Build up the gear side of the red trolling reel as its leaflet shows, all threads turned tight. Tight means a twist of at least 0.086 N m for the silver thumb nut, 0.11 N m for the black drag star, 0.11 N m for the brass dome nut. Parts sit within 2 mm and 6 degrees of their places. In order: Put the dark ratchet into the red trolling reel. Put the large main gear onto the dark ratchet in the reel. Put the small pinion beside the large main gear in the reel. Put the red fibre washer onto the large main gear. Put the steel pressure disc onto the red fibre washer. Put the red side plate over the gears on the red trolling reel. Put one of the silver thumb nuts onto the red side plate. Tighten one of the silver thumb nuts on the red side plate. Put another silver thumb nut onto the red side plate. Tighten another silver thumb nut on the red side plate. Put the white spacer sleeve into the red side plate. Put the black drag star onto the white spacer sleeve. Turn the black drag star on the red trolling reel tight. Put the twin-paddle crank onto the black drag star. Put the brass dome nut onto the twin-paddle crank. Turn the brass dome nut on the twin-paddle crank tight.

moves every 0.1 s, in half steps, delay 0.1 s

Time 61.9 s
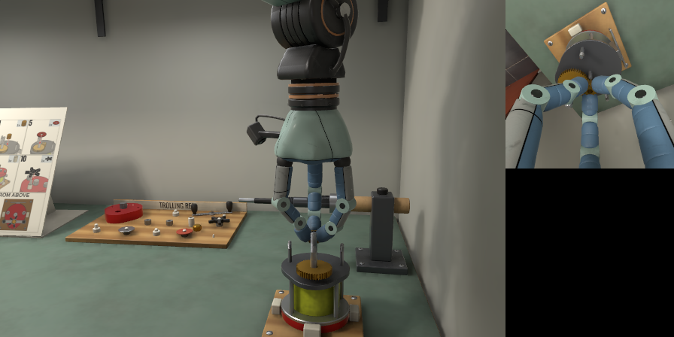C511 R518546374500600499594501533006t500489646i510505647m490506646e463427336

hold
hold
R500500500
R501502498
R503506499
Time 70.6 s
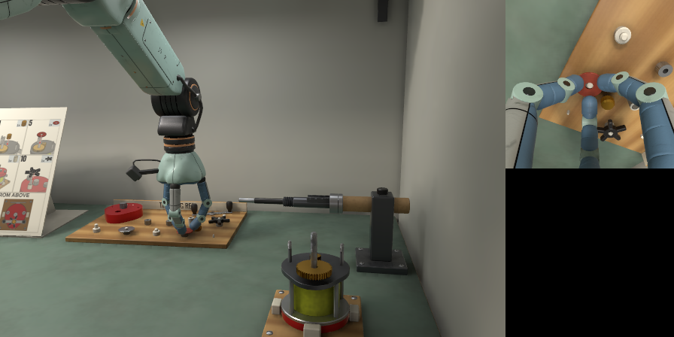C511 R464568451500600499517501599018t500484646i515509646m485508646e444462378

R500478500
R500476500
R500476500
R500476500
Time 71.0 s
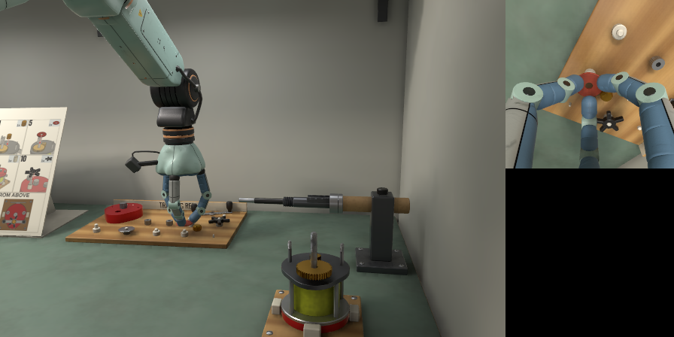C511 R464563451500600500517500599018t500484646i515509646m485508647e443459376

R500482500
hold
hold
hold
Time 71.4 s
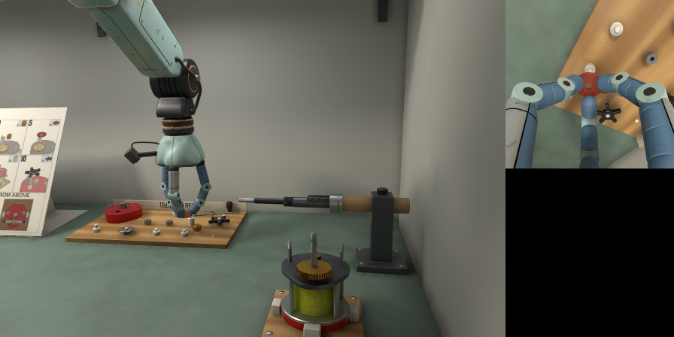C511 R464560451500600500517500599018t500484646i515509646m485508647e443458376

hold
R504484497
R506464492503502499500
R512446479510504498500
R521434468520504496500
